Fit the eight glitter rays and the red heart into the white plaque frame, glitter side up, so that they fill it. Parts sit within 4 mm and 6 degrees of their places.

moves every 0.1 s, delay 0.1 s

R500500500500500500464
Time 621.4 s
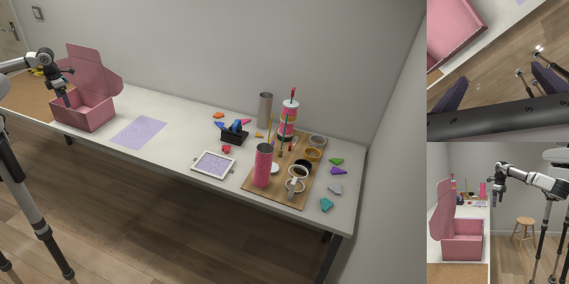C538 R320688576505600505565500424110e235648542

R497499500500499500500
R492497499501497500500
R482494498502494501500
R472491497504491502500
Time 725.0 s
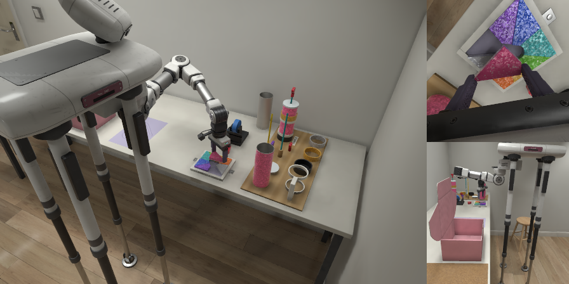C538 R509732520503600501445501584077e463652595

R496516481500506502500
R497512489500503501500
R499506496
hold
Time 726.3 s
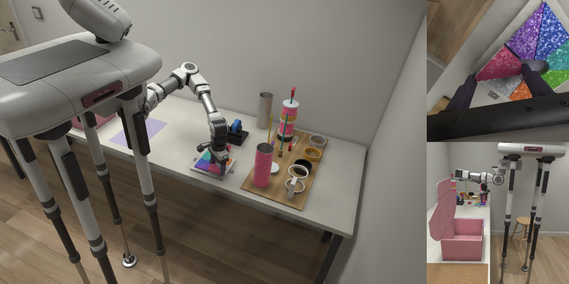C538 R507743511500600500453500588077e473659589

R500502502
R500503501
R500503500
R500503499
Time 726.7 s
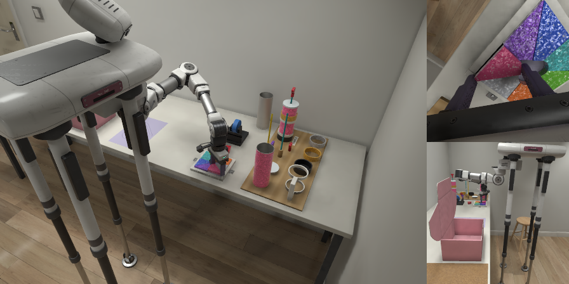C538 R507744512501600500453500588077e472660590

R501502499
hold
R500501499
R500502499
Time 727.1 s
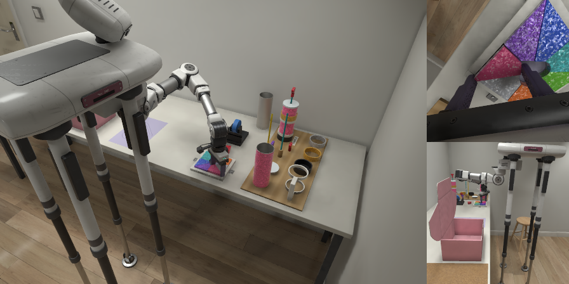C538 R507745511501600500453500588077e472660590

hold
R500502500
hold
hold
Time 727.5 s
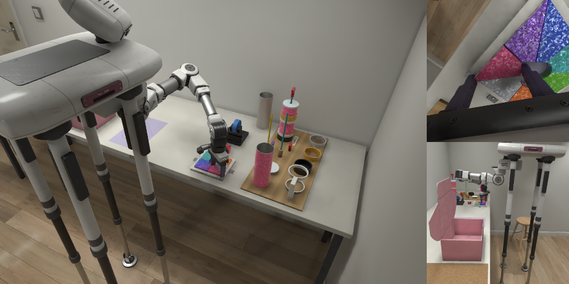C538 R507746511501600500453500588077e473661590

R500500500500500500510
R500500500500500500507
hold
hold
R500499500
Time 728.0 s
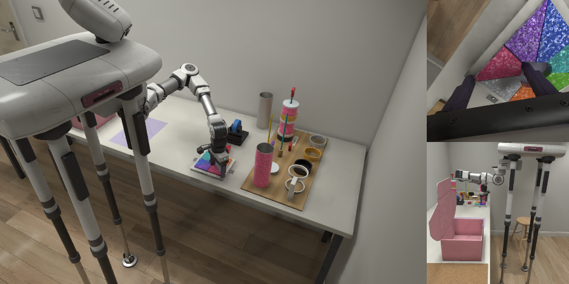C538 R507746511500600500453500588084e473661589

R500494500
R500488501500499500500
R501484504500491499500
R502483507501482499500
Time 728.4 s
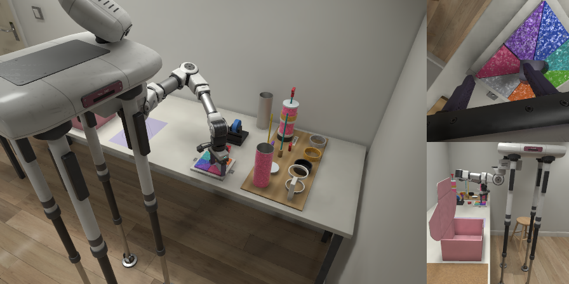C538 R507743511501600500452500588084e472659590

R504486511502471498500
R505489514502463496500
R505493516502459495500
R505494517501458495500e488503507
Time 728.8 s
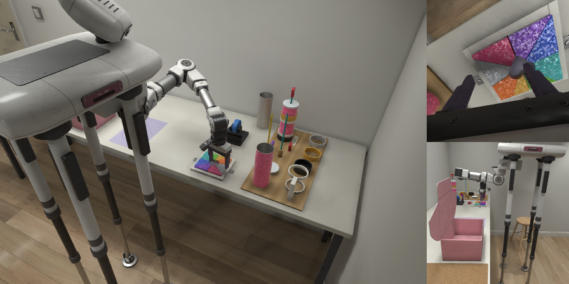C538 R509737516504600503419501559084e469656592

R505495516500458495500e488504507
R505496516500458495500e488502508
R505496516500458494500e490502505
R505496516499458494500
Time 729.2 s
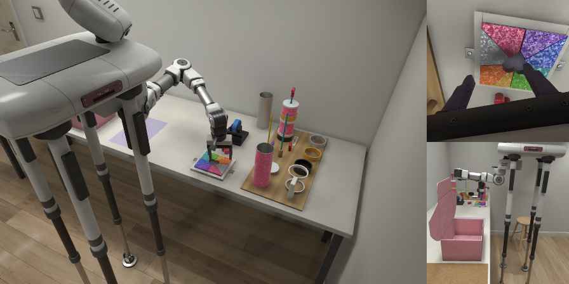C538 R511735523508599507400508504084e464657595

R505497516498458494500
R505497516498458494500
R504498516498458494500
R504498516498458494500
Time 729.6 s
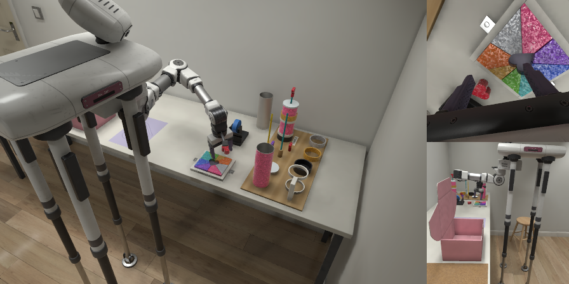C538 R513734529511599510416515448084e459658597

R504498516498458494500e491511504
R504499516498458494500
R504500516498458494500
R504499516499458494500
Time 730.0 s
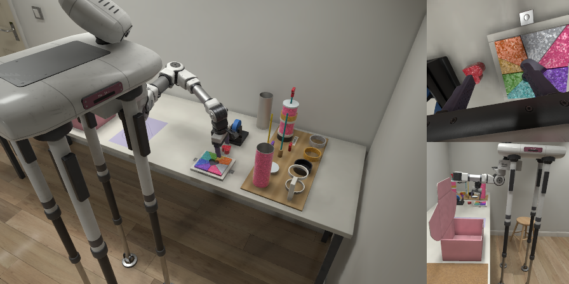C538 R514733536513598514461518409084e455662599

R504499516499458494500
R504500516499458493500
R504500517499458493500
R504501516500458493500
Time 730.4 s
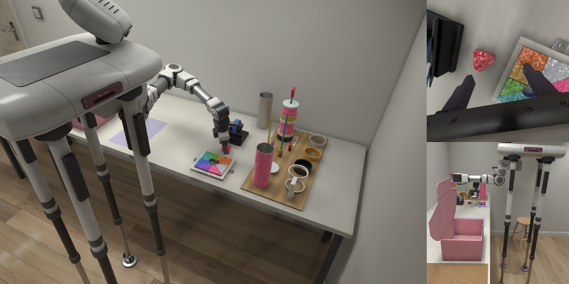C538 R516733542512598518513517402084e453665600

R504501516500459492500e497514500
R504502516501459491500
R503503516501460491500
R503505515501463491500
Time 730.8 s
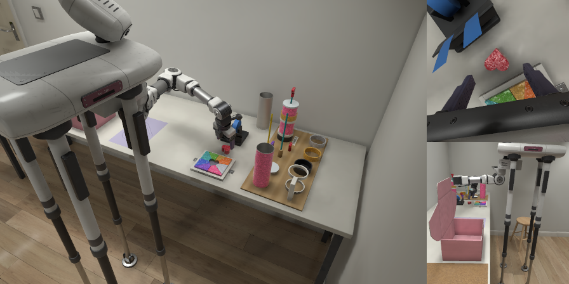C538 R518734549510596525572510431084e452670600

R503505513501469492500
R502505509501476493500
R501506506500484495500
R501506503500491497500
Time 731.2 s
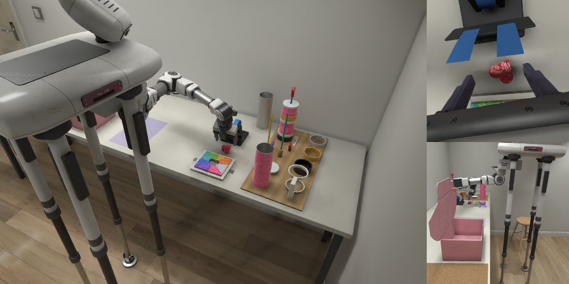C538 R519736554509595529594502465084e451675600

hold
R500502500
R500500500500500500500
R500500500
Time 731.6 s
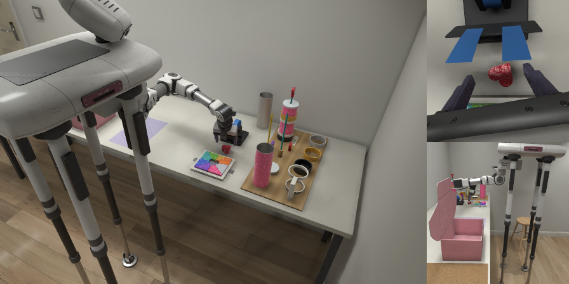C538 R519737554509595530595500470084e450676600

R500501500500500500475
R501506500
R501512499
R501515499
R500515500
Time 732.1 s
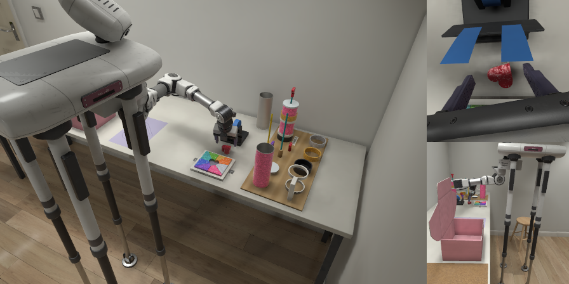C538 R519739554509595530596500471084e451677600

R500512500
R500509500
hold
hold
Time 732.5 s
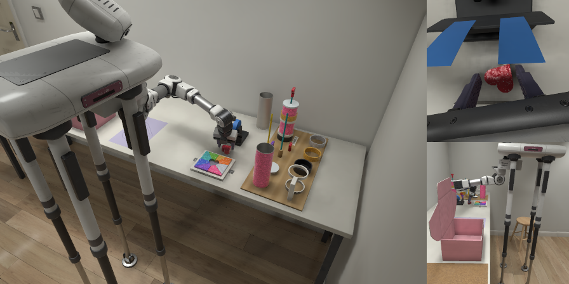C538 R519744554509595530596500470059e451680599

hold
R500500500500500500480
hold
hold
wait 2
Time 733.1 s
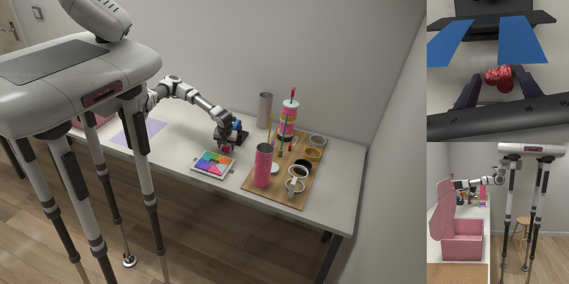C538 R519745554509595530596500470054e451680599

hold
R500499500
R500494500
R500488499500501500491
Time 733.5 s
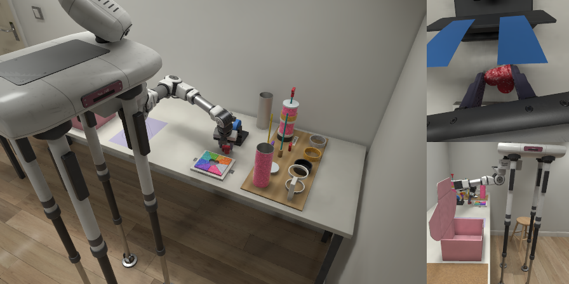C538 R519745554509595530596500470045e451680599

R499484496499508502500
R497482493497517505500
R495484489495527507500
R493487486494534508500
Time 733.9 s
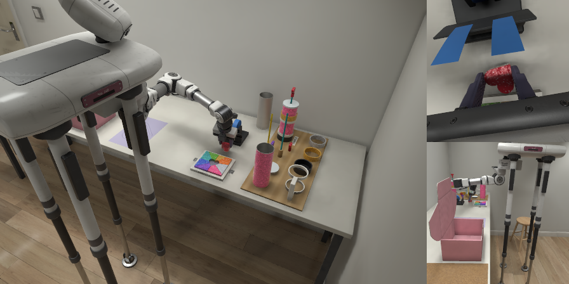C538 R519739553509596527592502460045e450676600

R492491484494538507500
R492493484494539506500
R491495483495540505500
R491496483495540504500e491498503
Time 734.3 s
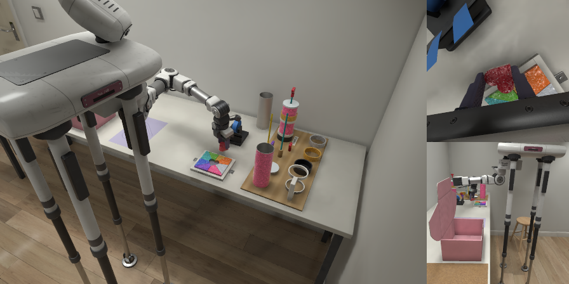C538 R515735546511599513554505416045e447671602

R492497483495540503500
R492497483495540502500
R492498484495540501500
R491499483494540500500
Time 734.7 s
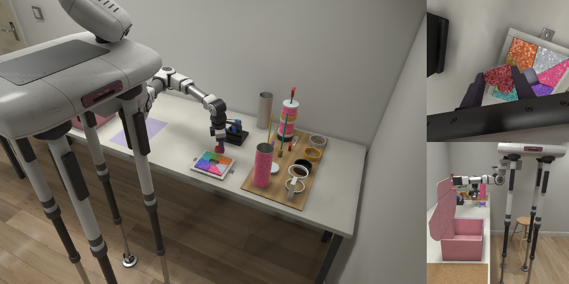C538 R512733539511599501500501400045e444670603

R491500483494541498500
R492500483495541497500
R492501484495540496500e492508501
R491502484494539495500
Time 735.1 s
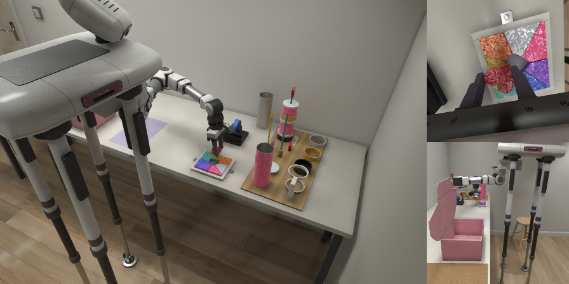C538 R508733532510599488446495416045e441670604

R491503484493538493500
R492504485494535493500
R494505487495530493500
R495507490496523494500
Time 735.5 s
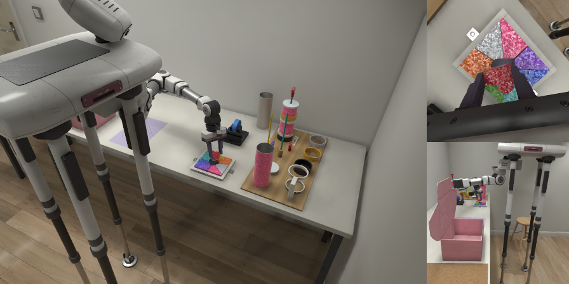C538 R505735526509596475411496454045e437674604

R496507494497515496500
R498507496499508498500
R500504498500504499500
hold
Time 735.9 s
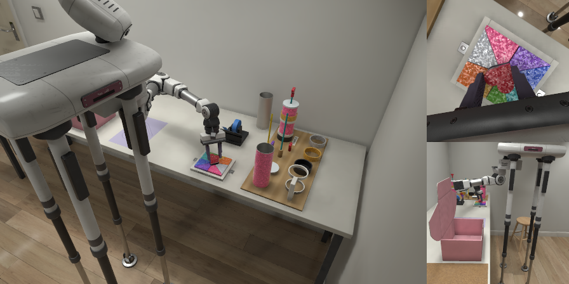C538 R504737523509595470404500472045e435677604

R500500501
hold
hold
R500501500
R500503500500499500500
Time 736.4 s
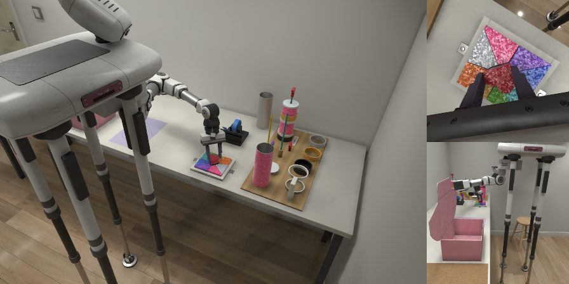C538 R504738523509595470404500472045e435677604

hold
hold
hold
R500501500
R500502500
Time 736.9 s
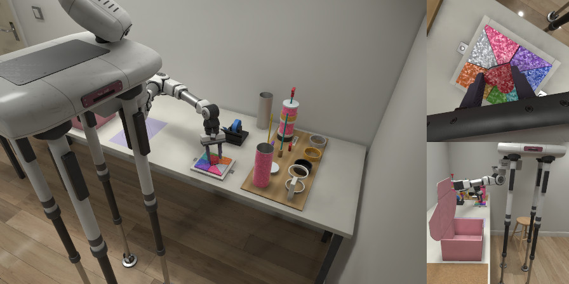C538 R504738523509595470404500472045e435678604

R500503499
R500503499
R500502500
R500502500
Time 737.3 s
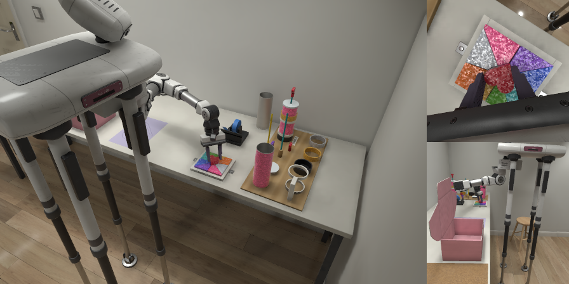C538 R504739523509595470404500472045e435678604

hold
hold
hold
R500502501
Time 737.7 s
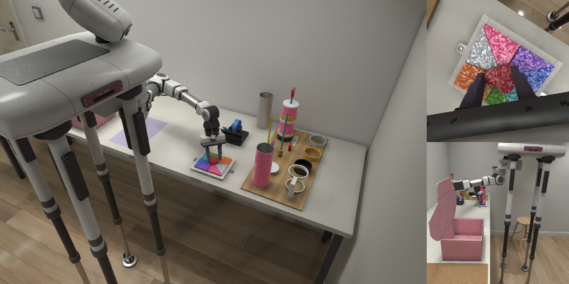C538 R504740523509595470404500472045e435679604

R500504501
R500505500
R500505500
R500505500
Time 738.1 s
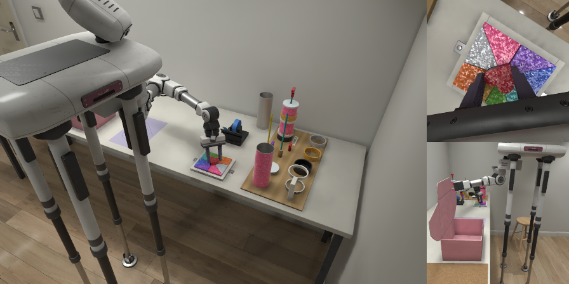C538 R504742523509595470404500472045e435679604

R500504500
hold
hold
R500501500501500500517
hold
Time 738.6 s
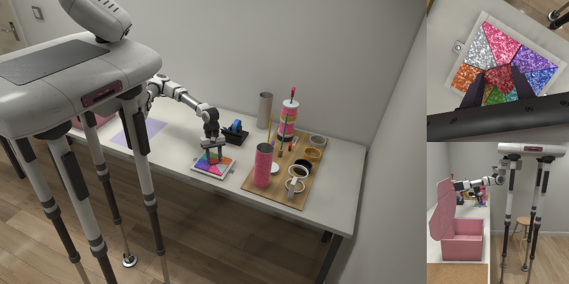C538 R504743523509595470404500472045e435680604

hold
hold
hold
hold
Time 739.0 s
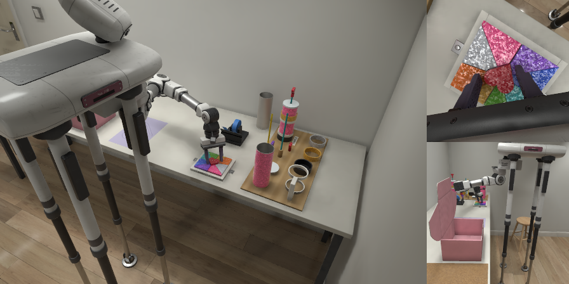C538 R504743523509595471404501472062e435680604

R500499500
R500494500
R500488500
R501477500500500499500e499491502
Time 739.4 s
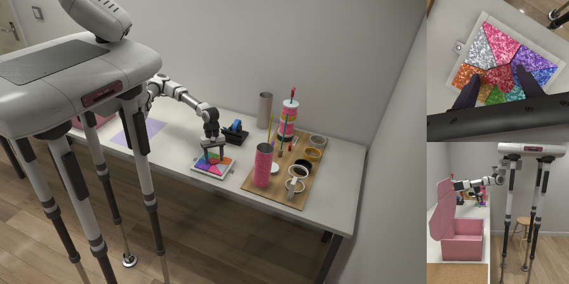C538 R504742523509595471404501472062e435679604

R501467501502500499500e501485503
R503457502505499497500
R506454502508499496500
R506459502509499495500
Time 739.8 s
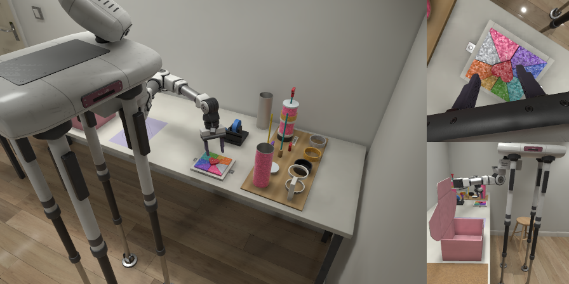C538 R505727524513596475404505471062e436673605

R506467503508499495500
R504478502506499496500
R503487501504499498500
R501494500
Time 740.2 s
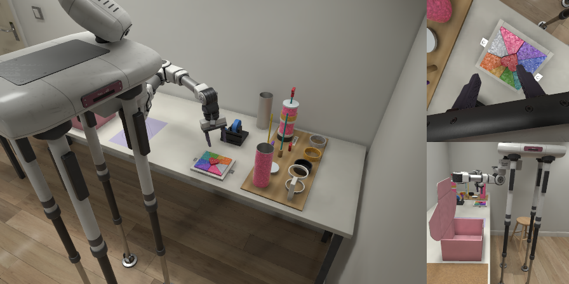C538 R506715524519597485405514471062e440661604

R501498501501500500500
hold
hold
hold
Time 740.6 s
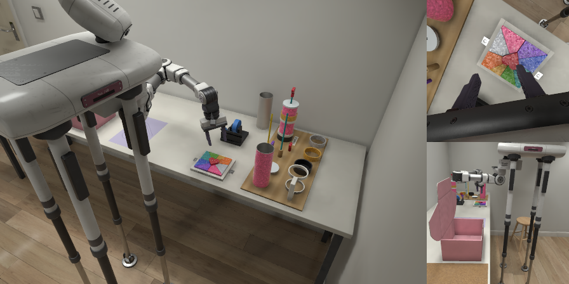C538 R507714525519597487405514471062e441660604

hold
hold
hold
hold
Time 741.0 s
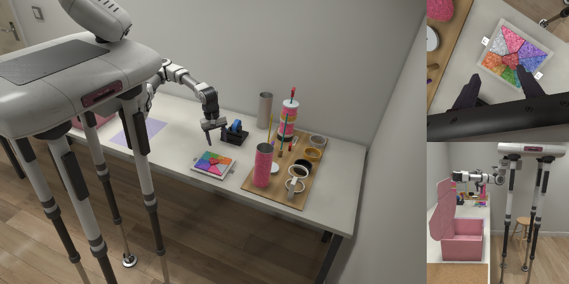C538 R507714525519597487405514471062e441660604

hold
hold
hold
hold
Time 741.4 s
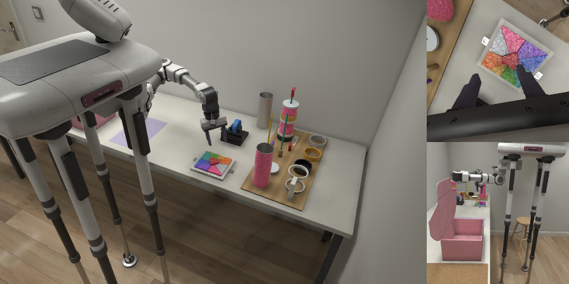C538 R507714525519597487405514471062e441660604

done
